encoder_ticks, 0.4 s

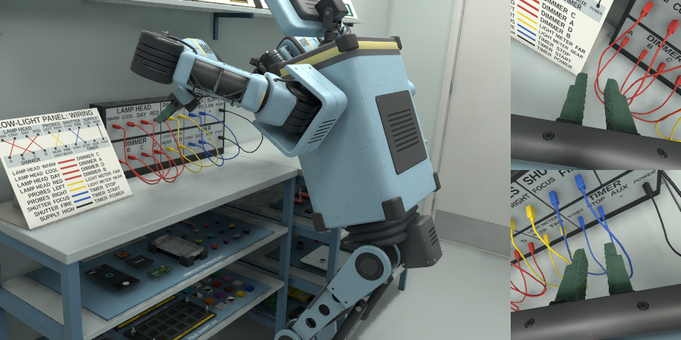R joints 149 36 -115 127 64 -67 -69, 513 -123 1093, 70 6 -71, -13 -97 -22, 21. L joints 144 54 -110 136 63 -92 -75, 473 273 1088, 65 29 -71, 42 -91 1, 21. Torso joints 436. Base. Camera -549 1260 1338, 55 -79 -27, -81 -58 5
3739,2455,741,3491,2781,1280,1268,21,3691,2662,792,3601,2759,1000,1200,21,436,0,0,2048

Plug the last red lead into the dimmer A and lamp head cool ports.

3750,2596,762,3579,2808,1145,1127,21,3689,2662,791,3600,2758,1001,1200,21,437,0,0,2048
